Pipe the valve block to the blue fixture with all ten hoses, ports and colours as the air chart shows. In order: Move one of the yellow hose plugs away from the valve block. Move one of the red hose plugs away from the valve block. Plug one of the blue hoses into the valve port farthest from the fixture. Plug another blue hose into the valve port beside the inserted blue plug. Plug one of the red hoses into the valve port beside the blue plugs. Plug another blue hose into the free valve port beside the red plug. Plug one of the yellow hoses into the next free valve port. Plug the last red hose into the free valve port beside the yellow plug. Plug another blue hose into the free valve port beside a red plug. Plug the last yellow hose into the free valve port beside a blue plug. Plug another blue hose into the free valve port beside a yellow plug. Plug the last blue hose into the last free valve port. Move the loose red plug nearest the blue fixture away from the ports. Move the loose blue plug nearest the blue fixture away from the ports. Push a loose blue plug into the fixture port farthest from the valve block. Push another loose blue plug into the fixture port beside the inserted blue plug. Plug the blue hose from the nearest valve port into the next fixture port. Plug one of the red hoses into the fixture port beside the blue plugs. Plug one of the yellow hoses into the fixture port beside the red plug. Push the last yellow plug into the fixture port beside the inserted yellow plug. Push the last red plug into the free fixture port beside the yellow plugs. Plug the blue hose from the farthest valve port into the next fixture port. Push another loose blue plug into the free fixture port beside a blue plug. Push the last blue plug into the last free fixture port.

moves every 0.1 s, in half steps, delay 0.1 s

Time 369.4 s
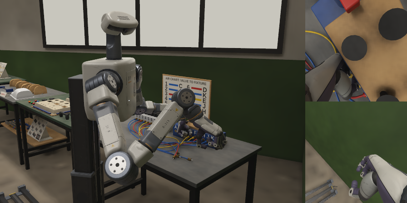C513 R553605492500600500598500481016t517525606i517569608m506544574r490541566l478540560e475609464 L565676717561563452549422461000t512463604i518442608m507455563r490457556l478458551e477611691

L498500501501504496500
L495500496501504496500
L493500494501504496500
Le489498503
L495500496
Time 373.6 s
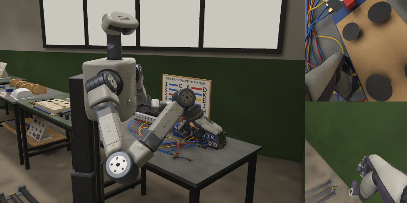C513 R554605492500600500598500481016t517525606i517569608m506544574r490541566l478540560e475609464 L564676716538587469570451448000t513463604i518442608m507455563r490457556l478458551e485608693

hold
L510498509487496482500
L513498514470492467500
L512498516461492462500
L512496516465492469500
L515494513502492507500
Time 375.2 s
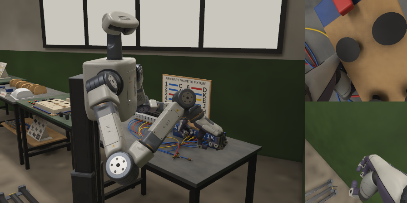C513 R554605492500600500598500481016t517525606i517569608m506544574r490541566l478540560e475609464 L567676718559565452557424468000t511462604i518441609m507455563r490457556l478458551e482609692

hold
hold
hold
L502496507503502497500
L496498501504504495500
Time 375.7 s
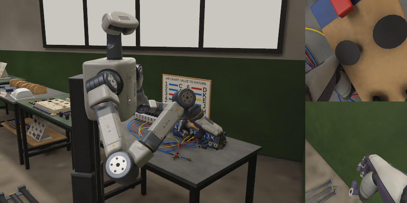C513 R554605492500600500598500481016t517525606i517569608m506544574r490541566l478540560e475609464 L567676718560564452556423469000t511462604i518441609m507455563r490457556l478458551e482610692

L493498496504506495500
L491498495503506497500
L491498495
hold
L490498497500500500500
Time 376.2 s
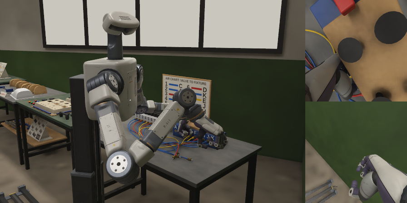C513 R554605493500600500598500481016t517525606i517569608m506544574r490541566l478540560e475609464 L566675718561563451552422465000t514463604i519441609m507455563r490457556l478458551e478610692

hold
hold
L499500502503498505500
L504500507506496510500
L506498508512496516500
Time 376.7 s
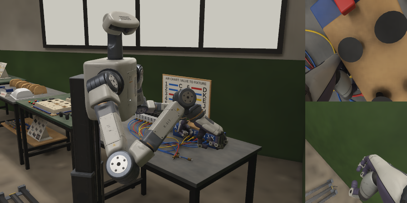C513 R554605493500600500598500481016t517525606i517569608m506544574r490541566l478540560e475609464 L566675718560564452553423464000t514463604i519441609m507455563r490457556l478458551e479610692

L508498509517496519500
L503498505517500513500
L498498501512504503500t506483491i505522485
L496498501t502494497i502509496
L498498501502502501500t500501500i500499500
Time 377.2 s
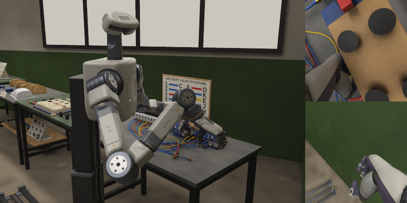C513 R554605493500600500598500481016t517525606i517569608m506544574r490541566l478540560e475609464 L566676718553575460561434456000t513463604i518441609m507455563r490457556l478458551e481609693

Lt500503500i500497500
Lt500505500i499496499
Lt501512502i498490498m500501505r500502503l501502502
Lt503512503i498490497m500501506r500503504l500501503
Lt504506501i499495498m500500507r500502506l501502506
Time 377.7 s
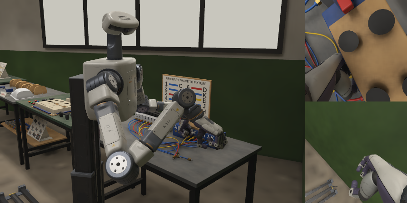C513 R554605493500600500598500481016t517525606i517569608m506544574r490541566l478540560e475609464 L566676718552576461561435455009t513469605i518436609m507455564r490457557l478459551e481609693

Lt503500500m499500506
L498498499m499500505l500501502
L496494501t501499500r500500502l500500502
L482482503500504500500m500500502r500500502
L470468504502508499500r500500502
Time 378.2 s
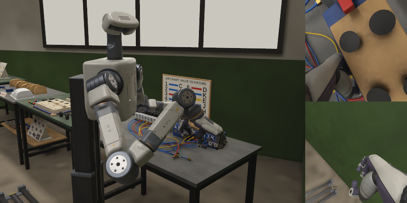C513 R554605493500600500598500481016t517525606i517569608m506544574r490541566l478540560e475609464 L566675718552576461561435455016t517475606i517431607m506456573r490460563l478461557e481609693

L470466496505520495500i500501500r500500502l501500502
L477472485511536491500r500500502
L483476479513546489500
L487478473516552488500e454480514
L489478472516554488500
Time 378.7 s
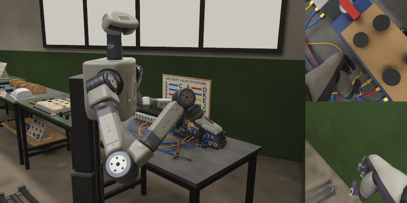C513 R554605493500600500598500481016t517525606i517569608m506544574r490541566l478540560e475609464 L559668716546576454545436438016t517475606i517431607m506456574r490460566l479461560e469606696

L488480470516556488500
L486484467516554488500
L486486463516554486500
L487490459515554485500
L486496454516556488500
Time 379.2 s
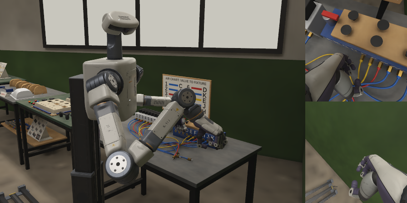C513 R554605493500600500598500481016t517525606i517569608m506544574r490541566l478540560e475609464 L555663707530580447500445417016t517475606i517431607m506456574r490460566l479461560e458601699

L487502451516554488500e469482506
L486506446516554488500
L485508444516554488500
L485508444516554486500
L485510442516554486500
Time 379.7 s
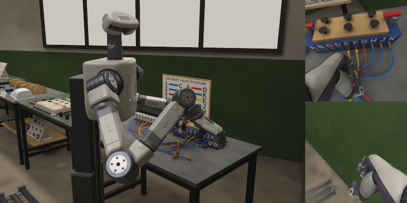C513 R554605493500600500598500481016t517525606i517569608m506544574r490541566l478540560e475609464 L550663694512585449452460422016t517475606i517431607m506456574r490460566l479461560e450597700

L485510442516554488500
L485508442516554488500
L485508442514556487500
L485508442514556487500e505472518
L483510443516554488500e511472520
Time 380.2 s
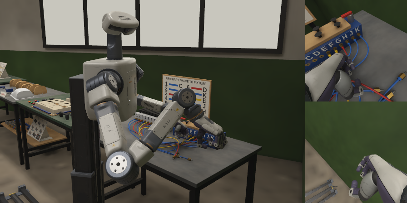C513 R554605493500600500598500481016t517525606i517569608m506544574r490541566l478540560e475609464 L546666678499592460415478453016t517475606i517431607m506456574r490460566l479461560e447592701

L483508441516554486500e513474518
L483508441516554488500
L483508443516552488500
L483510443516552488500
L484508448513548489500
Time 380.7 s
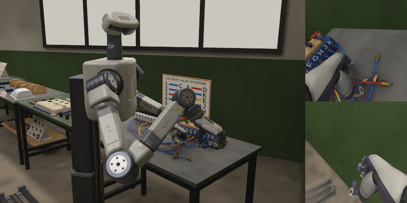C513 R554605493500600500598500481016t517525606i517569608m506544574r490541566l478540560e475609464 L541668663494597477400493498016t517475606i517431607m506456574r490460566l479461560e451586706

L486506454511542491500
L489506464509534492500
L493504473506526493500
L496502486505514497500
hold
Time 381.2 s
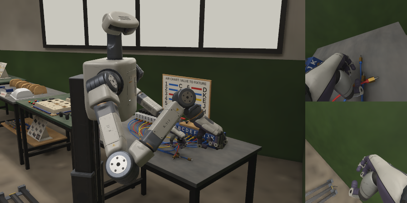C513 R554605493500600500598500481016t517525606i517569608m506544574r490541566l478540560e475609464 L538670653496599490406500533016t517475606i517431607m506456574r490460566l479461560e458584709

hold
hold
L484522491498504499500
L468544482498506499500
L468552482500506500500
